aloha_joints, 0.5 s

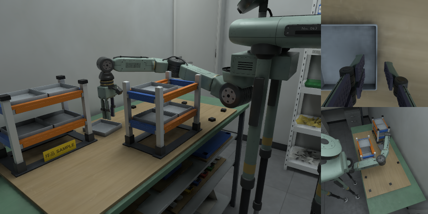R joints 15 102 -87 78 102 -95 56, 761 249 72, 0 0 -100, 13 -99 0, 33. Torso joints 613. Base. Camera -86 964 461, 57 -76 -31, -80 -59 -1
[0.264, 1.786, -1.527, 1.369, 1.775, -1.659, 0.985, 0.27, 0.613, 0.000, 0.000, 0.000]

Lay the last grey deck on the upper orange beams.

[0.280, 1.744, -1.545, 1.400, 1.738, -1.629, 0.994, 0.13, 0.613, 0.000, 0.000, 0.000]
